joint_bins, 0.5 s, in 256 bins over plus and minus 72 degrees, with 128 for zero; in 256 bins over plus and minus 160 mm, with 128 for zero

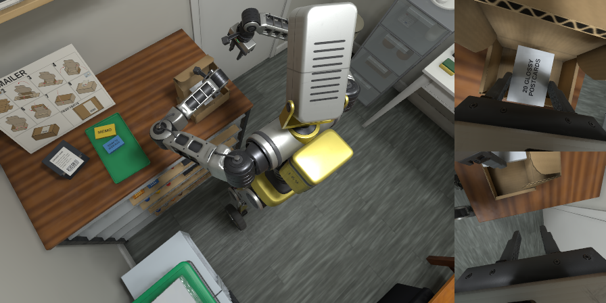R joints 77 31 -62 99 68 -103 -37, 501 -121 1078, 26 3 -97, 96 11 26, 40. L joints 71 26 -82 107 49 -93 85, 470 65 966, 41 5 -91, 12 -99 0, 74. Torso joints 473. Base. Camera -73 398 1921, 25 -24 -94, -59 -80 5

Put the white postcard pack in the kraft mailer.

128 128 128 128 128 128 128 92 130 125 126 122 129 131 127 163 128 128 128 128
